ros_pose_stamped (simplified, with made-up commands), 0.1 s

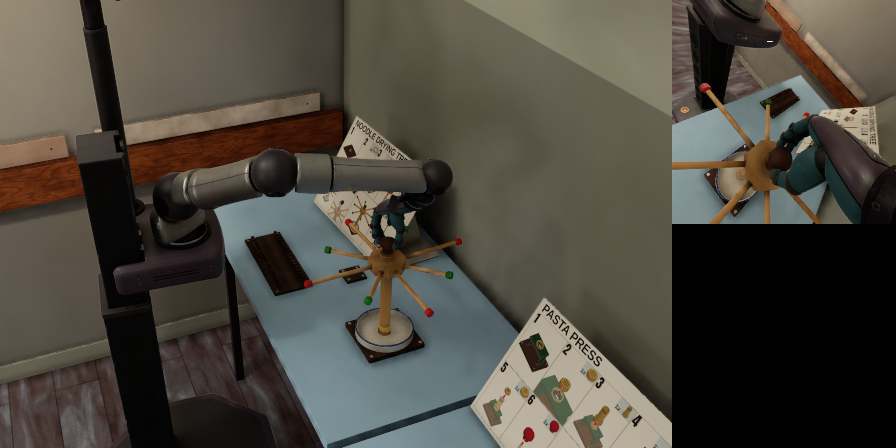R 520 -198 1060, -4 -6 -100, -44 90 -3, 31, tips 14 23 124, 24 69 125, 6 69 125, -10 43 56, -22 42 51. Base. Camera -45 -1614 2115, 25 80 -55, 95 -30 0
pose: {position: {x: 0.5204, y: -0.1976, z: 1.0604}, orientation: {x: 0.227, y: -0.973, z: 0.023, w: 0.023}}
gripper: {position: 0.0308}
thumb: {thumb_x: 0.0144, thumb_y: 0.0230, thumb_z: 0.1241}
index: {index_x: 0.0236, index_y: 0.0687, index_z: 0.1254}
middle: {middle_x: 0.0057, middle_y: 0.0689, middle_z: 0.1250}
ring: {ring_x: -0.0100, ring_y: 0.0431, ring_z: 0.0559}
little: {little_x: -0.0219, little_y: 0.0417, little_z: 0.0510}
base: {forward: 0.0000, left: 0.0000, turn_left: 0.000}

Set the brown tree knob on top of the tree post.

pose: {position: {x: 0.5205, y: -0.1982, z: 1.0598}, orientation: {x: 0.129, y: -0.992, z: 0.006, w: 0.008}}
gripper: {position: 0.0158}
thumb: {thumb_x: 0.0161, thumb_y: 0.0448, thumb_z: 0.1183}
index: {index_x: 0.0222, index_y: 0.0578, index_z: 0.1225}
middle: {middle_x: 0.0062, middle_y: 0.0606, middle_z: 0.1221}
ring: {ring_x: -0.0100, ring_y: 0.0428, ring_z: 0.0557}
little: {little_x: -0.0213, little_y: 0.0413, little_z: 0.0509}
